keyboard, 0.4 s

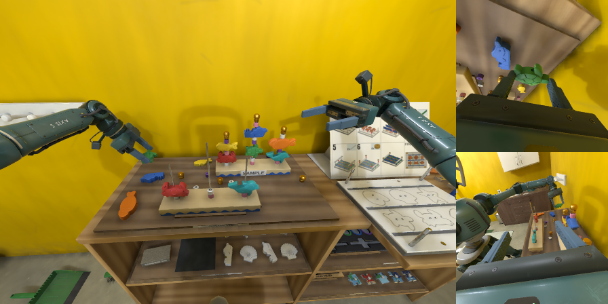R 246 138 404, -97 15 -19, -19 0 98, 91. L -318 317 511, 44 86 25, -23 -17 96, 65. Base. Camera 410, 0 52 86, 100 0 0

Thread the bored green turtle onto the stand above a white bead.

L> d62 r41 s33 i17 e14 j11 x3
